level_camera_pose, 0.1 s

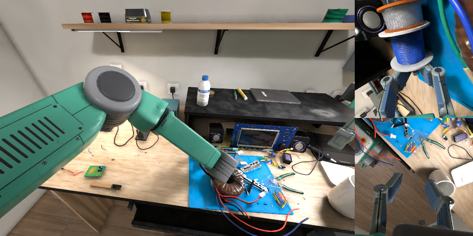R 387 230 229, 0 100 -1, 88 1 47, 40. L 124 492 397, -1 68 73, 1 73 -68, 10. Base. Camera 531, 0 59 81, 100 0 0
R597557307500600499588501547040 L531623349499568573501573432010 B500500500

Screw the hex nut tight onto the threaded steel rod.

L531623349500574568501568426000
